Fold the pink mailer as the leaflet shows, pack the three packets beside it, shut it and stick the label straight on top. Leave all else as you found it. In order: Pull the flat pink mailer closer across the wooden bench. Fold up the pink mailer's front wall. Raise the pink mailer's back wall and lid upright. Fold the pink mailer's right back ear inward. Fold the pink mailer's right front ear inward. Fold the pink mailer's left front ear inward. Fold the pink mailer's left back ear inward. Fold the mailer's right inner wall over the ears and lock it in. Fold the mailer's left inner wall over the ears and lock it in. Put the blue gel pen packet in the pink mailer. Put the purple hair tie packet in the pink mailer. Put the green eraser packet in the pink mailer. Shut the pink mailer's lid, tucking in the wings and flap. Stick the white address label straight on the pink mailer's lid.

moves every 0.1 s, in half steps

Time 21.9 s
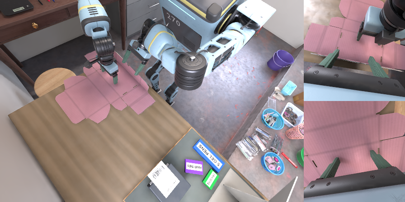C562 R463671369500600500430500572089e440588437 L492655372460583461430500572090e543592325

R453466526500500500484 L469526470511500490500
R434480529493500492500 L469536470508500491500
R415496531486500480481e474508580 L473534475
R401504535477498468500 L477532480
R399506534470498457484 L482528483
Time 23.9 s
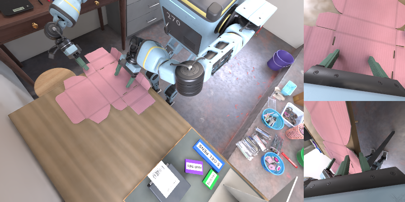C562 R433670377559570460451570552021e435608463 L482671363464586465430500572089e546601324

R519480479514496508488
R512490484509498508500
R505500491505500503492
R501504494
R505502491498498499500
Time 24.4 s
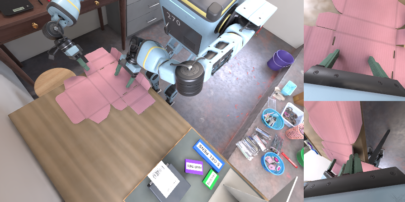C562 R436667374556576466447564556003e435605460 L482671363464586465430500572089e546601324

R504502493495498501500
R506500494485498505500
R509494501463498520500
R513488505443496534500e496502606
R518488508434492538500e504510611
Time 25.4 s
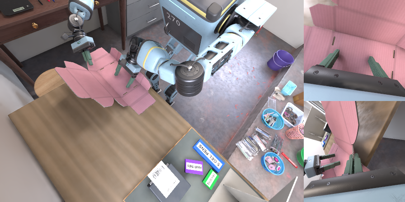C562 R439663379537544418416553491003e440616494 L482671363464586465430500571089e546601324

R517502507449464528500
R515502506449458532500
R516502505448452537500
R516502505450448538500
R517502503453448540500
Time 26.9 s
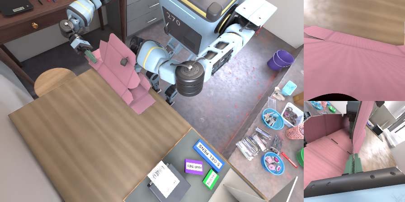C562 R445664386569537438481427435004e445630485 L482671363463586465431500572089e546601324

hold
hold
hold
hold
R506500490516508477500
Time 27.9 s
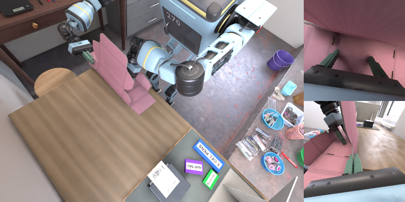C562 R442663384569524432438472427003e445631483 L482671363464586465430500572089e546601324

R498498480550532450500
R499500481548526454512
R502500485533516471500
R505500491515506490516
R493502505505498499500
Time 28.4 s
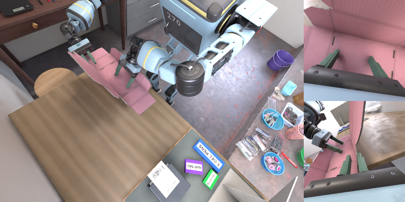C562 R442663380563525426422517440021e443628485 L482671363464586465430500571089e546601324

R482504515504492498500
R462508526507486500500
R445512535512480500500
R440512520510486503500
R444512497507494508500
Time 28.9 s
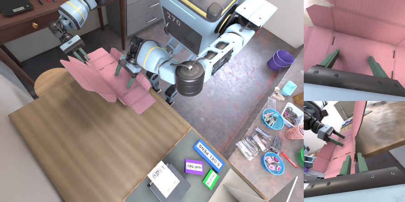C562 R431665387571530436430522432021e441626476 L482671363464586465430500571089e546601324

R462512473
R484510456502500501504
R510508455
R528502463499500502512
R538498490
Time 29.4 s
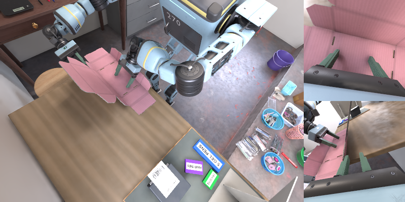C562 R429667377570533437430520432036e442626464 L482671363464586465430500571089e546601324

R541492513500502500518
R544492516
R551492504501500498509e498496543
R556494484e500496521
R556496468500498500483
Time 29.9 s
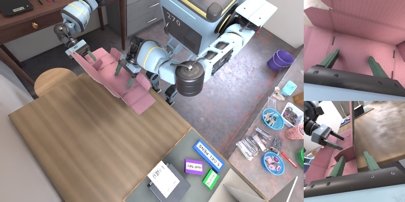C562 R443664378570534437429521433058e441627476 L482671363464586465430500571089e546601324

R549498464
R536502466500500500467
R521502475
R511502485500500500472
R501502491
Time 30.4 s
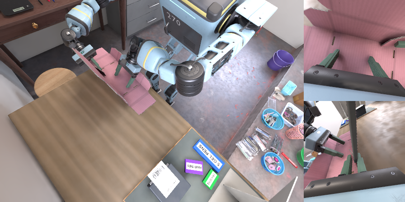C562 R451664371570534437429520433010e442628474 L482671363464586465430500571089e546601324

R501502494
hold
hold
R503502499501500498514
R501500503501500498535
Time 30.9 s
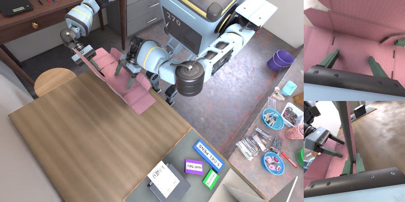C562 R451664370570534437430520432018e442628473 L482671363464586465430500571089e546601324

R495500509
R484500516500500500520
R474502529
R464502542
R467500553
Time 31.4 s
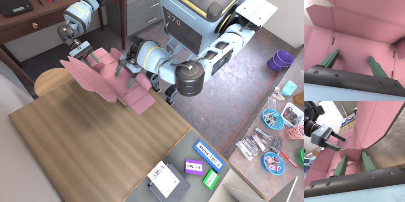C562 R445664378570534437430520432045e442627477 L482671363464586465430500571089e546601324

R477498559500500500493
R498498571
R521498584501500498495
R538498594e512470598
R547500594497500501494e518462601
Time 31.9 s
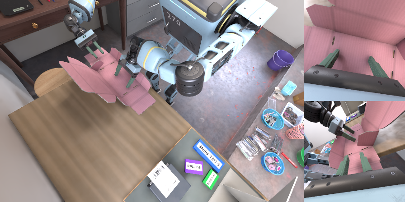C562 R450663401570534437429520432028e443622497 L482671363464586465430500571089e546601324

R546502585490500508500e521460591
R539504572480498518494e523460576
R533508559465498533500
R530514548456498544500
R540514535470498531500
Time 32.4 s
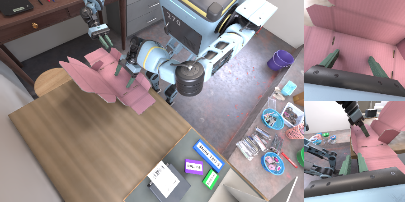C562 R459665417562534430429487431021e450611519 L482671363464586465430500571089e546601324

R547512518488500512503
R544506491
R534502469500498500512
R510498459
R490494457500500500519
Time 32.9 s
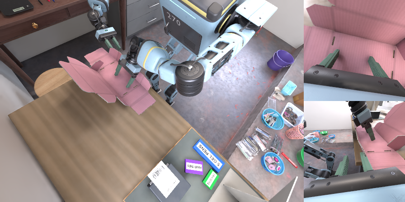C562 R468666413561534428431479431042e451612519 L482671363464586465430500571089e546601324

R488492453
R496492447500500500509
R514494441
R530496441500500500482
R534498450e490520466
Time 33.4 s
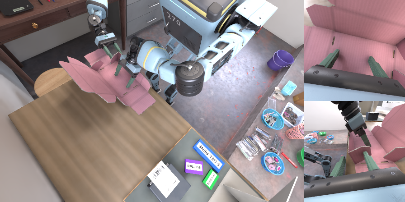C562 R472664398561534428430479431048e448620510 L482671363464586465430500571089e546601324

R531502463500500500465e492514474
R522502478e496508484
R510502492500500500473
R504502498
R503502499
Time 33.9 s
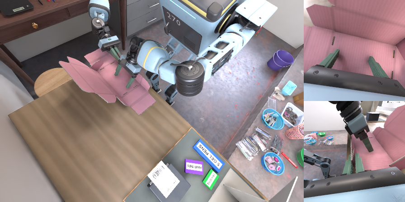C562 R476664395560533428430479432008e447622507 L482671363464586465430500571089e546601324

R503502499
hold
hold
R499502502500498500515
R495502504500496500536
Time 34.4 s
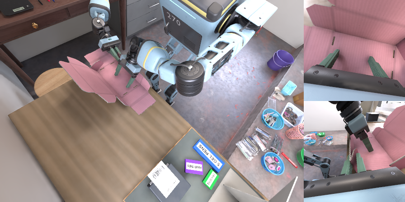C562 R476664395560533427430479432021e447622507 L482671363464586465430500571089e546601324

R486500508
R477500512502498501517
R462500522
R449498528501500498505 L498510503
R449498519 L492494514
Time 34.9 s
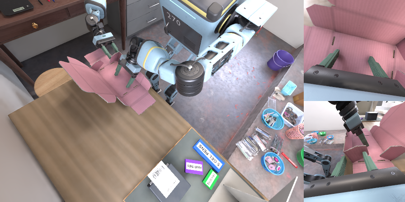C562 R467664400561534428430479431051e448619510 L482671363464586465430500572089e546601324

R457500503504500500517 L486472529501502498497
R460504481514502499500 L489446531
R463508464527502497523 L502432529500500500485e485458510
R468514456534502497500 L523428511
R473518459533502499509 L543430497501500498486
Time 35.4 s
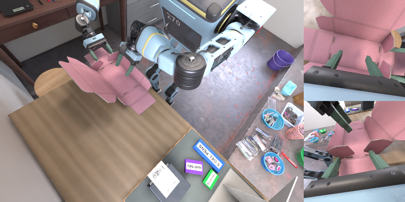C562 R457666393561546436429495430090e443620501 L484655369464587465431500572065e543593326

R486520473521502500500 L552450486503498499500
R498524487507500500500 L550472483504496500494
R503528495 L545486478517490503500e548494458
R505528496 L542496476532482505494e569512445
L541502473552472507500e595532437
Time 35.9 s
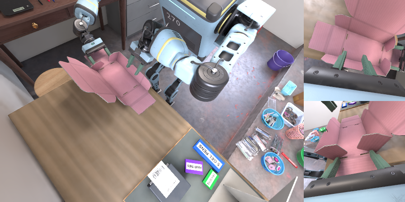C562 R456670389561549438429499430090e442622494 L497649364464591478424485563047e556590315

R503518502 L538504471567464509494
L535504472576458509500
L534502474580456510494
L534504474581458508500
L536504475579460507495e646540488
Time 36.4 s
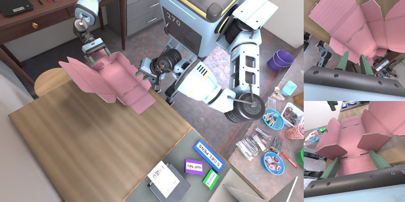C562 R456670389561549438429499430090e442623494 L507649357454584529413451503030e593605302

L538504474575462507500e633526502
L540506475570466506496
L543524479567472504500
L544544480565474503496
L545556482561474503500
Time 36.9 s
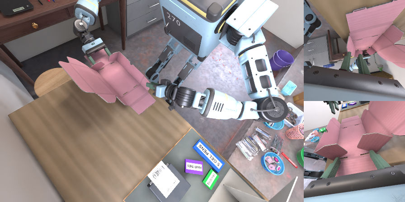C562 R456670389561548438429499430090e442623494 L519656351437551558422464448022e626613306

L544560491556476503500
L542556504545482503500
L535540523526490503500
L516520540511496502500
L492508546
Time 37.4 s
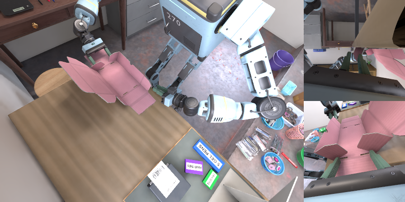C562 R456670389561549438429499430090e442623494 L528666355429533562430479431022e638622314

L472500537500500500511
L464496518
L458496501498500499520
L449492491
L441490498501500498513
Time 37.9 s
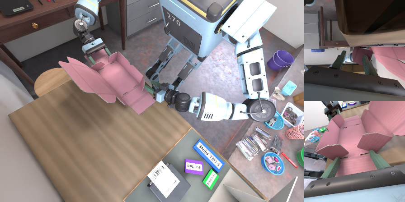C562 R456670389561549438429499430090e442623494 L516665359429533562430479431056e629625312

L437494516e436508486
L439496534500500500483e433506488
L451498541e441504491
L466500534500500500467e455502494
L482502519e474500497
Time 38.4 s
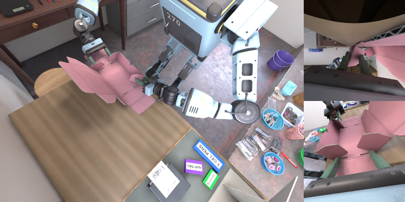C562 R456670389561549438429499430090e442623494 L503664367429533562430480431023e613627309

L492500507500500500471
L498502503
L498502503
hold
hold
hold
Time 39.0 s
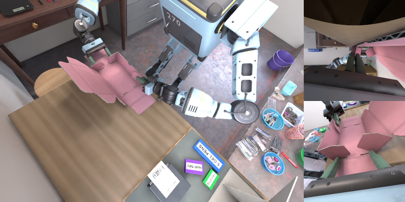C562 R456670389561549438429499430090e442623494 L503664368429533562431480431006e612627309

L498500499500502500516
L500500496500502500537
L504500489
L511500481500500500517
L524500467
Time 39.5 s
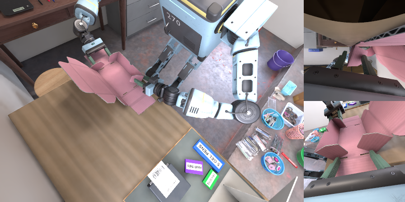C562 R456670389561549438429499430090e442623494 L505664365429533562430480431045e615627309

L532500454500500500497
L528500444
L517500438500500500495
L494500427
L473500412501500498495
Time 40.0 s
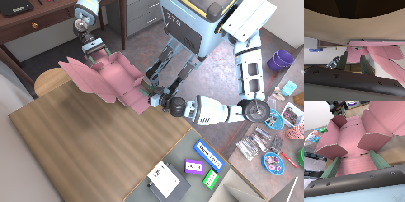C562 R456670389561549438429499430090e442623494 L510663349429533562431479431037e623627311

L456498405e457500491
L449500405502500497494
L450504415510500487500
L455508427521500475494
L459512439535500465500
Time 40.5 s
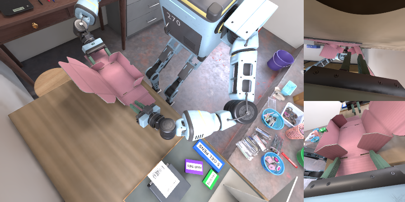C562 R456670389561549438429499430090e442623494 L498663325433534566429492430020e607627309

L462516450540498459500
L455514467527498470500
L451512485510500487505
L454508508
L462504529498498499515e476498505
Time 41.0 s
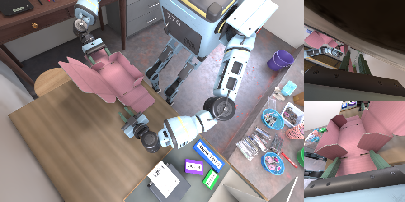C562 R456670389561549438429499430090e442623494 L486666319440533573430522432025e585627311

L487498539
L512494539499500502518
L518492545
L509492552500500500509
L488494556
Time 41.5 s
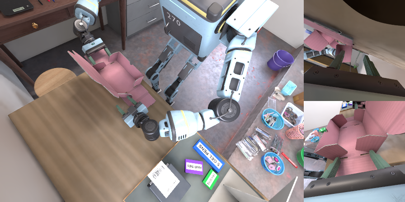C562 R456670389561549438429499430090e442623494 L486664331439533572430521431058e592628310

L470498559500500500483
L462498554
L465500540500500500462e469498505
L473500522e477496503
L485502510500500500469
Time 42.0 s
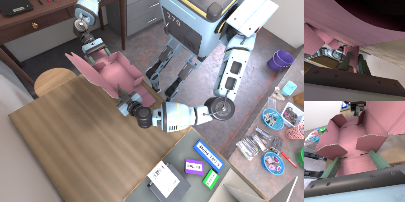C562 R456670389561549438429499430090e442623494 L479664343439533572430521431020e586628312

L492502502
hold
L495502501
hold
hold
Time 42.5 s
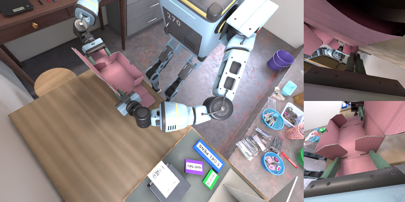C562 R456670389561549438429499430090e442623494 L478664343439533572430521432006e585629312

hold
L498502499498500499516
L504502498498498499537
L511502493500498500500
L521502484500500500518
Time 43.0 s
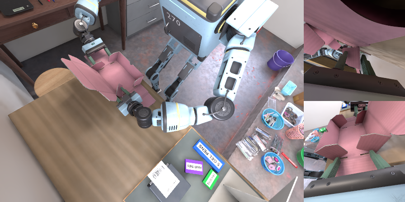C562 R456670389561549438429499430090e442623494 L480664342439533572430521432045e586628311

L533498471
L543498462500500500510
L539496469501498503500
L530492485501498505515
R498510508 L523480497500500512500
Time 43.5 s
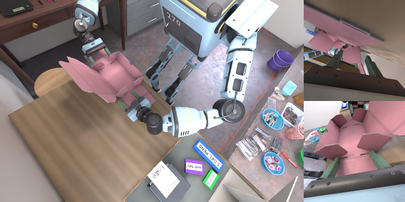C562 R456670389561549438429499430090e442623494 L490662336438531572430518431070e596628309

R491498516 L519468507500500521518
R478474526 L518460513501498526500
R466454534502500501488 L521456515502496529521
R464464537498498503500 L522460518502498524500
R467486536496496507483 L520472521501498519500
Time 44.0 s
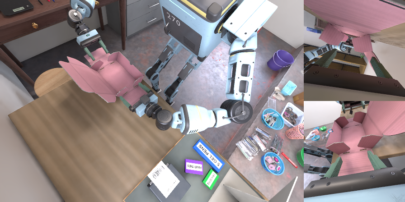C562 R449663397561550438430498429072e442617500 L495651340431516570429502430104e607631311

R469498533492490509500 L507486532e518518513
R471502529488484516487 L491496543501500503500e498518511
R474502529482480522500 L474500561e477514507
R476502530478476529486 L465500568e466512506
R476502530474470536500e499488509 L475500546e476508505
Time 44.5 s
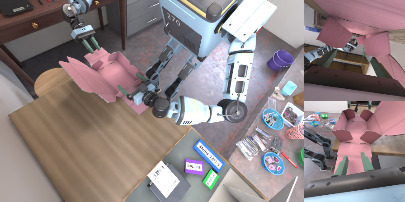C562 R441664406560554441447473420038e443615503 L490650354430514570429500430104e606635313

R476504530469462542485e499490506 Le492502502
R477502528462456549500
R478504529458450556485
R478506529456448560500
R481506524458452556500
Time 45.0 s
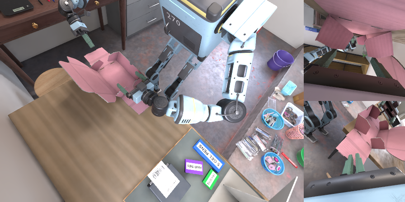C562 R435664414556563446508431429009e444613507 L490651355430514570429500430104e605635313

R489504515474470536500
hold
R500500500499498502500
hold
hold
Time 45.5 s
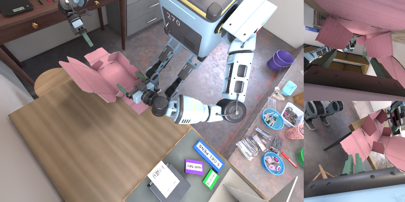C562 R434665415554565446522427435009e444613508 L490651354430514570429500430104e605635313

R490526517500502500491 L499516502
R482554531 L500530504
R490568522 L500526504500502500500
R502568501 L502520501
R513552486 L501520498
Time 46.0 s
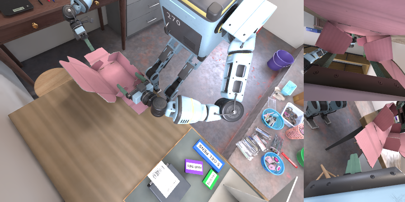C562 R432679418554564445522427435000e445618507 L490653355431513571428499430104e604637315

R518530478e498512487 L501520498502500497488
R529514471e495506488 L503522499
R533506464 L504524500500500496478
R522502474 L503522499
R509500489 L501522498500500496489
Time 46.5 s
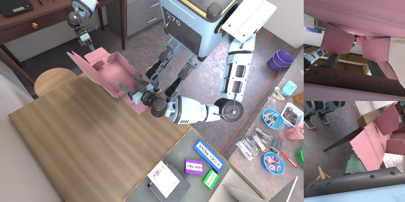C562 R439682412553565445522427435000e445620504 L490654355431513571428498430073e604638315

L502524501
L500522500500498496490
L503524499
L503520499500500496490
L503524499
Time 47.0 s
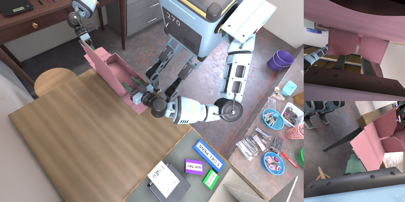C562 R439682412553565445522427435000e445620504 L490656356431513571428499430045e604639316

L500520500
hold
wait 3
R497502498
hold
hold
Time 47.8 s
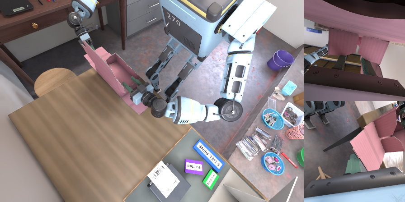C562 R439682412553565445522427435000e445620504 L491656356431513571428500430044e604639316

hold
R497466494
R497428489500500500517
R504416486502498504500
R512420484504494509539
